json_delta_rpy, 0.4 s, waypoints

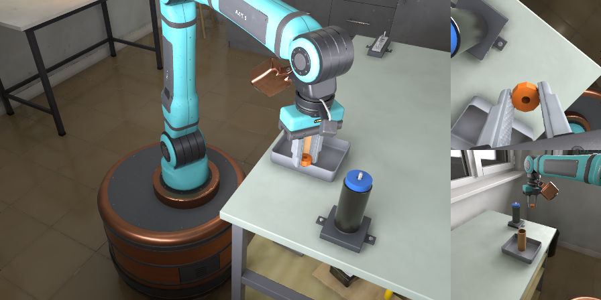R 552 -365 170, 0 0 -100, -74 -67 0, 27. Camera 643 -1002 686, -30 72 -62, 93 38 -1

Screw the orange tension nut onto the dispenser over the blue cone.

{"arm": {"position": {"x": 87.4, "y": -2.8, "z": 46.2}, "rotation": {"roll": 0.0, "pitch": -0.3, "yaw": 2.8}, "grip": 0.14}}
